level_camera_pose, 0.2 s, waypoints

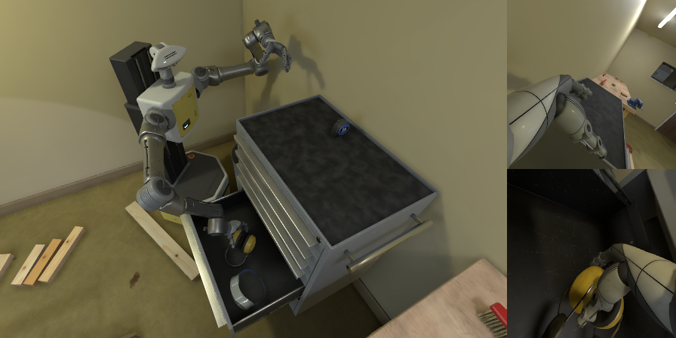R -89 1249 621, 25 94 -24, 45 11 89, 102, tips 9 -10 133, 26 106 136, 7 111 136, -12 104 132. L 82 518 1073, -29 40 -87, -93 10 35, 104, tips 9 10 133, 25 -112 135, 7 -113 135, -11 -113 131. Camera 1660, 0 75 66, 100 0 0
R478812405525594476545511589102t500500500i500500500m500500500r500500500 L521630518471540413407510535104t500500500i500500500m500500500r500500500

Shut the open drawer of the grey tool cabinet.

R478812405525594476545511589104i499505499m500503500r500508500
